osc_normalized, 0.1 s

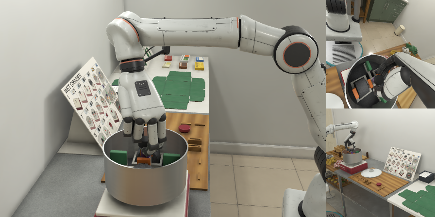R 577 137 1039, 18 -19 -96, -67 70 -27, 43, tips 21 34 176, 34 98 178, 9 99 178, -14 58 94, -31 56 84. Base. Camera 264 991 1541, 27 -87 -41, -95 -30 1

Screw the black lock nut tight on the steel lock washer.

[0.000, 0.000, 0.000, 0.000, 0.000, 0.000, 0.41, -0.003, 0.011, 0.000, -0.006, -0.018, 0.000, 0.000, -0.019, 0.000, 0.000, 0.000, 0.000, 0.000, 0.000, 0.000, 0.000, 0.000, 0.000]
